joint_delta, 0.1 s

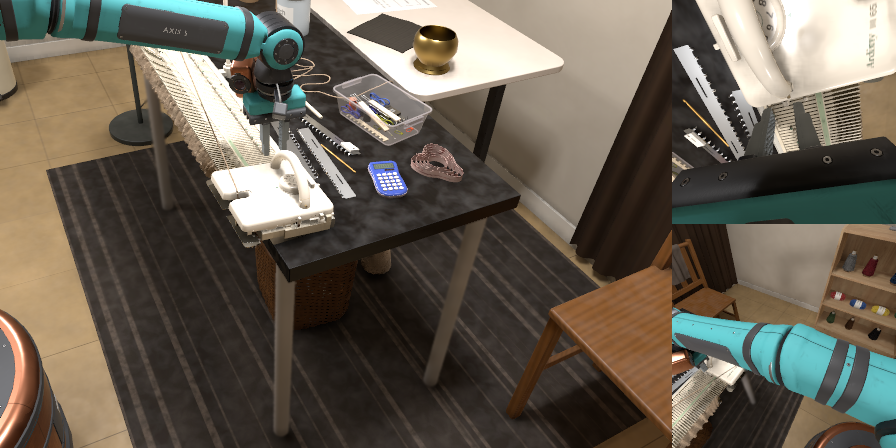R joints -46 20 88 0 72 -84, 603 568 828, 0 0 -100, -76 -65 0, 24. Camera 974 -407 1537, -17 74 -65, 95 29 7

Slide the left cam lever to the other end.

R494497510504472463500
